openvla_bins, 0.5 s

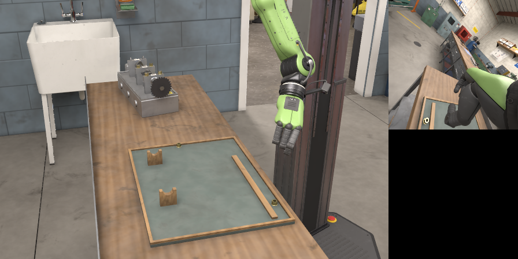R 223 58 1122, -18 93 32, -18 29 -94, 17, tips 16 23 106, 17 67 108, 6 43 74, -10 40 66. Base. Camera 1562, -1 -90 -43

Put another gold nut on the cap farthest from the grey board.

117 131 136 131 134 130 37 128 129 128 128 127 128 128 128 128 128 128 128 128 128 128
